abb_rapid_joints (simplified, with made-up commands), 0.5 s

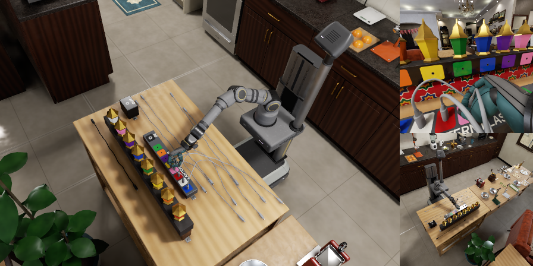R joints 23 58 43 61 -61 15 87, 761 52 66, 46 60 -65, 82 -58 4, 0, tips 16 34 88, 17 43 89, 6 38 53. Torso joints 416. Base. Camera 1178 745 1444, -38 -47 -80, -82 57 5
MoveAbsJ [23.1,57.7,43.3,61.2,-61.4,14.7,87.4], v10, fine, tool0;
g_MoveTo 0.0;
Set_thumb [16.0,34.4,88.2];
Set_index [16.5,42.6,88.7];
Set_middle [5.7,37.9,53.1];
Set_torso [415.5];
Set_base [0.0,0.0,0.0];

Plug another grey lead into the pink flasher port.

MoveAbsJ [22.5,58.1,41.8,61.5,-61.8,13.4,88.6], v20, fine, tool0;
Set_thumb [16.7,44.1,83.8];
Set_index [18.4,33.3,84.7];
Set_middle [4.9,36.6,61.0];
Set_base [0.0,0.1,0.0];
